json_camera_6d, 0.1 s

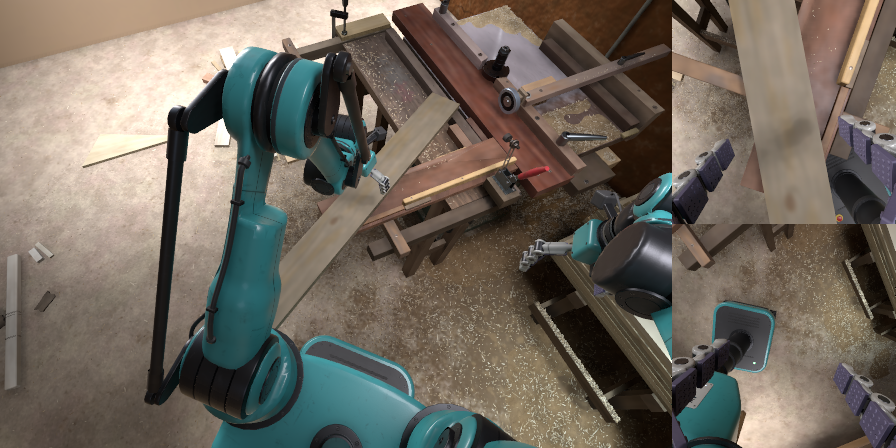R 398 97 652, 0 45 89, 93 33 -17, 116. L 77 -119 992, 21 27 94, 81 49 -32, 116. Camera 1766, 0 -45 -89
{"right": {"position": [0.398, 0.097, 0.652], "rotation": [0.368, -0.828, 0.423, 0.930, 0.328, -0.167], "gripper": 0.116}, "left": {"position": [0.077, -0.119, 0.992], "rotation": [0.546, -0.829, 0.118, 0.811, 0.488, -0.321], "gripper": 0.116}}

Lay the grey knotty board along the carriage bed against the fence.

{"right": {"position": [0.398, 0.097, 0.652], "rotation": [0.368, -0.828, 0.423, 0.930, 0.327, -0.168], "gripper": 0.116}, "left": {"position": [0.077, -0.104, 1.028], "rotation": [0.555, -0.826, 0.099, 0.800, 0.497, -0.336], "gripper": 0.116}}
